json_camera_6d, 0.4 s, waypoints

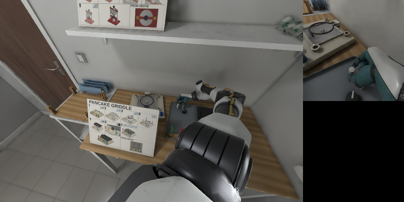R 219 32 887, -46 77 44, -48 -64 61, 4, tips 15 33 124, 16 60 125, 7 43 69, -10 40 61, -21 40 55. Base. Head -49 46. Camera 1556, 0 -69 -72
{"arm": {"position": [0.219, 0.032, 0.887], "rotation": [-0.748, -0.073, -0.660, -0.476, -0.635, 0.609], "gripper": 0.004, "thumb": [0.015, 0.033, 0.124], "index": [0.016, 0.060, 0.125], "middle": [0.007, 0.043, 0.069], "ring": [-0.010, 0.040, 0.061], "little": [-0.021, 0.040, 0.055]}, "base": [0.000, 0.000, 0.000], "head": [-0.850, 0.800]}

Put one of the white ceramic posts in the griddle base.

{"arm": {"position": [0.214, 0.012, 0.867], "rotation": [-0.744, -0.069, -0.665, -0.483, -0.632, 0.606], "gripper": 0.000, "thumb": [0.016, 0.044, 0.120], "index": [0.018, 0.049, 0.121], "middle": [0.007, 0.043, 0.065], "ring": [-0.010, 0.041, 0.057], "little": [-0.021, 0.041, 0.052]}, "base": [0.000, 0.000, 0.000], "head": [-0.849, 0.800]}
